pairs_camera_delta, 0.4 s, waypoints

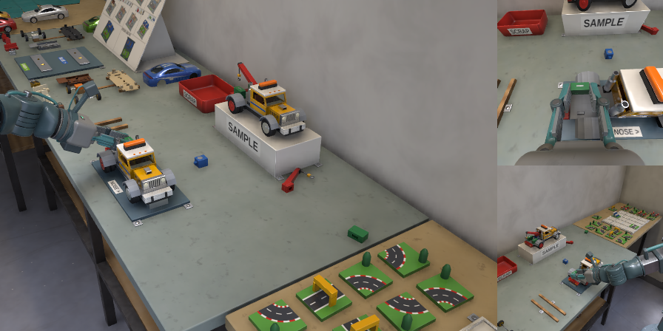R -275 -52 1140, 71 21 67, 53 45 -72, 31. Base. Camera 620, 1 -85 -53

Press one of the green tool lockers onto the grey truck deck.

position x=+0 y=+8 z=+5 rotation rx=-0.1 ry=-0.2 rz=+0.3 grip=-31 | base forward=+0 left=+0 turn_left=+0.0
